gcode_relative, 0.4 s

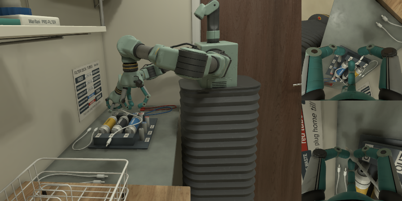R 627 -149 83, 48 -29 -83, -71 43 -56, 13, tips 0 -14 131, 13 6 131, -13 7 131. L 407 376 255, 0 0 -100, 57 82 0, 32, tips 0 24 133, 21 -12 133, -21 -12 133. Base. Camera 269 1345 552, 7 -96 -27, -100 -5 -6

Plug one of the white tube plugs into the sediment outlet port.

T1 G91 G1 X-0.3 Y-0.1 Z2.4 A0.0 B0.0 C0.0 S0.0
